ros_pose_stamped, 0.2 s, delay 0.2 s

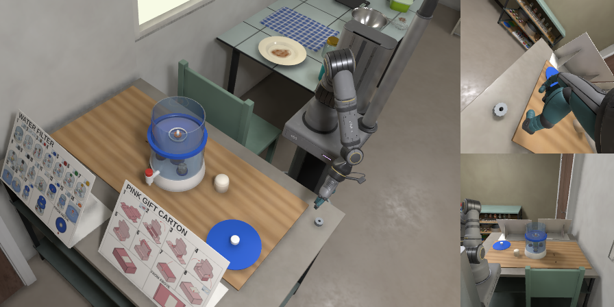R 369 203 119, 0 -1 -100, 99 -11 0, 27, tips 13 12 91, 13 67 92, 5 36 62. Base. Camera 1317 350 1317, -57 -34 -75, -61 78 11
pose: {position: {x: 0.3691, y: 0.2026, z: 0.1194}, orientation: {x: 0.744, y: 0.669, z: -0.004, w: 0.004}}
gripper: {position: 0.0270}
thumb: {thumb_x: 0.0133, thumb_y: 0.0119, thumb_z: 0.0906}
index: {index_x: 0.0134, index_y: 0.0667, index_z: 0.0917}
middle: {middle_x: 0.0053, middle_y: 0.0364, middle_z: 0.0622}
base: {forward: 0.0000, left: 0.0000, turn_left: 0.000}

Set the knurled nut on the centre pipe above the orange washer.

pose: {position: {x: 0.3623, y: 0.2244, z: 0.0559}, orientation: {x: 0.740, y: 0.673, z: -0.002, w: 0.004}}
index: {index_x: 0.0134, index_y: 0.0668, index_z: 0.0917}
middle: {middle_x: 0.0053, middle_y: 0.0364, middle_z: 0.0623}
base: {forward: 0.0001, left: 0.0000, turn_left: 0.000}
